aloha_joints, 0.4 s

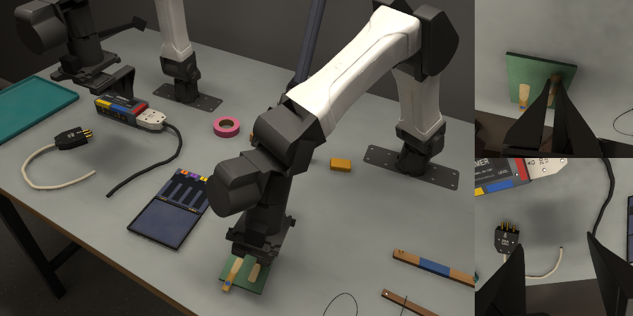R joints -1 4 93 84 90 0, 300 -305 154, -2 1 -100, 2 100 1, 75. L joints 27 31 87 49 97 32, 431 105 23, 26 1 -97, -10 99 -2, 10. Camera 778 236 575, -66 -34 -67, -47 88 0
[0.479, 0.535, 1.521, 0.858, 1.698, 0.567, 0.14, -0.024, 0.064, 1.631, 1.463, 1.564, -0.003, 1.00]

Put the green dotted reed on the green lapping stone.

[0.478, 0.537, 1.530, 0.845, 1.698, 0.566, 0.09, -0.024, 0.064, 1.631, 1.463, 1.564, -0.003, 1.00]
